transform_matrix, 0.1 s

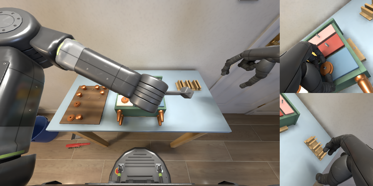R 381 -345 229, 0 0 -100, 94 33 0, 55, tips 15 12 125, 24 81 125, 6 82 125, -10 40 66, -22 39 59. L 366 -44 103, 1 -4 -100, -100 0 -1, 17, tips 17 -24 107, 17 -68 108, 7 -45 63, -10 -43 56, -22 -42 51. Base. Head 0 46. Camera 133 -2 467, 60 0 -80, 0 -100 0
right matrix: -0.331 0.944 -0.003 0.381 0.944 0.331 -0.002 -0.345 -0.001 -0.003 -1.000 0.229; gripper: 0.055; thumb: 0.015 0.012 0.125; index: 0.024 0.081 0.125; middle: 0.006 0.082 0.125; ring: -0.010 0.040 0.066; little: -0.022 0.039 0.059
left matrix: -0.002 -1.000 0.007 0.366 -0.999 0.002 -0.038 -0.044 0.038 -0.007 -0.999 0.103; gripper: 0.017; thumb: 0.017 -0.024 0.107; index: 0.017 -0.068 0.108; middle: 0.007 -0.045 0.063; ring: -0.010 -0.043 0.056; little: -0.022 -0.042 0.051
base: 0.000 0.000 0.000
head: 0.001 0.800

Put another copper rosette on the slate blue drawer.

right matrix: -0.331 0.944 -0.003 0.381 0.944 0.331 -0.002 -0.345 -0.001 -0.004 -1.000 0.229; thumb: 0.015 0.011 0.125; little: -0.021 0.039 0.059
left matrix: -0.002 -1.000 0.007 0.367 -0.999 0.002 -0.038 -0.044 0.038 -0.007 -0.999 0.099; gripper: 0.002; thumb: 0.018 -0.038 0.101; index: 0.020 -0.054 0.102; middle: 0.007 -0.045 0.064; little: -0.021 -0.042 0.051
